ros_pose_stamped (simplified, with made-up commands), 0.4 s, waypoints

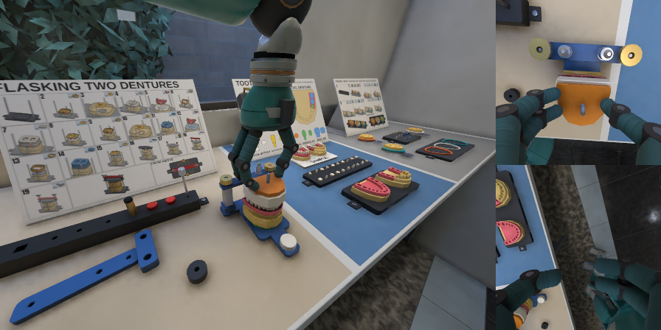R 333 -360 1042, 0 0 -100, -93 -36 0, 34, tips 0 -27 130, 12 25 130, -12 25 131. L 453 -29 915, 2 2 -100, 51 -86 -1, 45, tips 0 35 145, 12 -29 146, -12 -26 146. Base. Head 0 28. Camera 199 0 1070, 88 0 -47, 0 -100 0
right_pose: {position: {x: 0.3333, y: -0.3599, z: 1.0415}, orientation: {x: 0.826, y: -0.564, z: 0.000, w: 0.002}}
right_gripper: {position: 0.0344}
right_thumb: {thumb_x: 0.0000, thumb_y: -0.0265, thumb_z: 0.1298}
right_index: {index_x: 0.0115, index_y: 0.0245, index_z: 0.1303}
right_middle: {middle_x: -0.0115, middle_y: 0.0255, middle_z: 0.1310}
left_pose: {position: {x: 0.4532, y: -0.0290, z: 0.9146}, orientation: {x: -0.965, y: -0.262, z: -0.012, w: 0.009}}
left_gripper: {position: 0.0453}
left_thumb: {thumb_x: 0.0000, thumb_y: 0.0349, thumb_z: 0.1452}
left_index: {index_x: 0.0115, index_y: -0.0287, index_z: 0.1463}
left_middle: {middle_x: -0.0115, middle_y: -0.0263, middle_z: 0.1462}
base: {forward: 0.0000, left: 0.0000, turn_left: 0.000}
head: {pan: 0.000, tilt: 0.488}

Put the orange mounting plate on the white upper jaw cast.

right_pose: {position: {x: 0.3335, y: -0.3602, z: 1.0412}, orientation: {x: 0.827, y: -0.562, z: 0.000, w: 0.001}}
right_gripper: {position: 0.0345}
right_thumb: {thumb_x: 0.0000, thumb_y: -0.0262, thumb_z: 0.1297}
right_index: {index_x: 0.0115, index_y: 0.0248, index_z: 0.1304}
right_middle: {middle_x: -0.0115, middle_y: 0.0252, middle_z: 0.1309}
left_pose: {position: {x: 0.4523, y: -0.0294, z: 0.9153}, orientation: {x: -0.965, y: -0.263, z: -0.007, w: 0.010}}
left_gripper: {position: 0.0535}
left_thumb: {thumb_x: 0.0000, thumb_y: 0.0358, thumb_z: 0.1452}
left_index: {index_x: 0.0115, index_y: -0.0341, index_z: 0.1463}
left_middle: {middle_x: -0.0115, middle_y: -0.0348, middle_z: 0.1461}
base: {forward: -0.0002, left: 0.0003, turn_left: 0.000}
